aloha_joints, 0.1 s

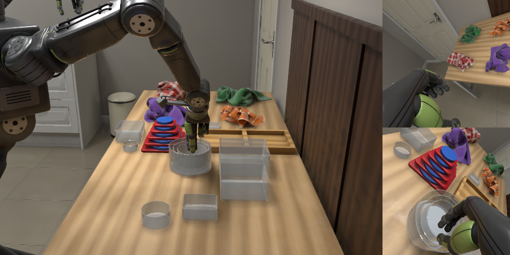R joints -50 133 4 99 2 21 87, 449 -338 83, -3 -8 -100, 59 80 -9, 8, tips 15 35 124, 24 58 127, 7 58 126, -10 43 56, -22 42 51. L joints 118 75 -69 107 91 -102 32, 398 371 446, 0 0 -100, -100 0 0, 55, tips 15 -12 124, 21 -82 126, 4 -82 125, -12 -83 122, -27 -84 109. Torso joints 430. Base. Camera -258 -1211 591, 58 72 -37, 78 -63 0
[2.053, 1.309, -1.210, 1.873, 1.592, -1.777, 0.559, 0.57, 0.015, -0.012, 0.124, 0.021, -0.082, 0.126, 0.004, -0.082, 0.125, -0.012, -0.083, 0.122, -0.027, -0.084, 0.109, -0.874, 2.323, 0.073, 1.732, 0.030, 0.366, 1.524, 0.08, 0.015, 0.035, 0.124, 0.024, 0.058, 0.127, 0.007, 0.058, 0.126, -0.010, 0.043, 0.056, -0.022, 0.042, 0.051, 0.430, 0.000, 0.000, 0.000]

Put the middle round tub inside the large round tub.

[2.053, 1.309, -1.210, 1.873, 1.592, -1.778, 0.559, 0.57, 0.015, -0.012, 0.124, 0.021, -0.082, 0.126, 0.004, -0.081, 0.125, -0.012, -0.083, 0.122, -0.028, -0.085, 0.109, -0.857, 2.328, 0.064, 1.734, 0.031, 0.376, 1.530, 0.17, 0.015, 0.031, 0.124, 0.024, 0.062, 0.125, 0.006, 0.062, 0.126, -0.010, 0.042, 0.061, -0.021, 0.040, 0.055, 0.430, 0.000, 0.000, 0.000]
